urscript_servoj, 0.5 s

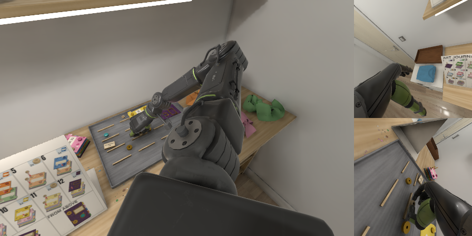R joints 57 99 -99 101 142 -16 -98, 339 -503 32, 22 -22 -95, 70 71 0, 5, tips 18 32 106, 19 61 108, 7 44 68, -10 41 61, -21 40 54. L joints 126 43 -82 87 89 -98 43, 497 221 524, 0 0 -100, -100 0 0, 96, tips 15 12 123, 21 -106 124, 4 -106 125, -13 -107 122, -28 -104 102. Torso joints 448. Base. Head -75 45. Camera 43 -81 620, 18 -69 -70, -97 -26 0
servoj([0.9910, 1.7276, -1.7258, 1.7669, 2.4744, -0.2727, -1.7124]) # right
rq_move(242) # right
set_thumb([0.018, 0.032, 0.106]) # right
set_index([0.019, 0.061, 0.108]) # right
set_middle([0.007, 0.044, 0.068]) # right
set_ring([-0.010, 0.041, 0.061]) # right
set_little([-0.021, 0.040, 0.054]) # right
servoj([2.2029, 0.7538, -1.4231, 1.5104, 1.5535, -1.7091, 0.7558]) # left
rq_move(0) # left
set_thumb([0.015, 0.012, 0.123]) # left
set_index([0.021, -0.106, 0.124]) # left
set_middle([0.004, -0.106, 0.125]) # left
set_ring([-0.013, -0.107, 0.122]) # left
set_little([-0.028, -0.104, 0.102]) # left
set_torso([0.448])
set_base([0.000, 0.000, 0.0000])
set_head([-1.3092, 0.7794])

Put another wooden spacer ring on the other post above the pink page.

servoj([0.8235, 1.5493, -1.2821, 1.7652, 1.6819, -0.4333, -0.7908]) # right
rq_move(251) # right
set_thumb([0.018, 0.034, 0.105]) # right
set_index([0.018, 0.057, 0.107]) # right
set_ring([-0.010, 0.042, 0.060]) # right
servoj([2.2029, 0.7529, -1.4233, 1.5097, 1.5532, -1.7089, 0.7558]) # left
set_base([0.000, 0.000, -0.0001])
